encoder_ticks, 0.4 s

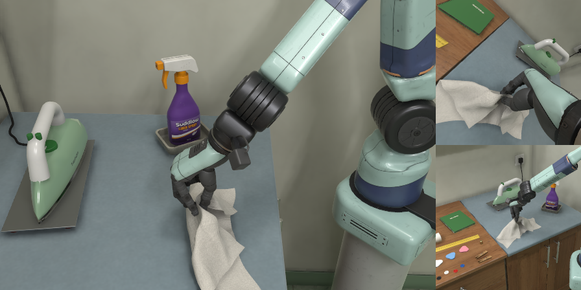R joints -47 13 30 119 -51 30 71, 181 432 77, -4 -4 -100, 72 69 -6, 0, tips 16 37 125, 27 49 125, 9 52 126, -10 43 56, -22 42 51. Camera -288 812 635, 60 -56 -57, -68 -73 0
1513,2191,2391,3399,1469,2392,2860,0,16,37,125,27,49,125,9,52,126,-10,43,56,-22,42,51

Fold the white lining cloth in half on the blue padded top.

1522,2173,2404,3394,1504,2406,2830,1,18,67,112,20,37,120,5,38,118,-10,43,56,-21,42,51
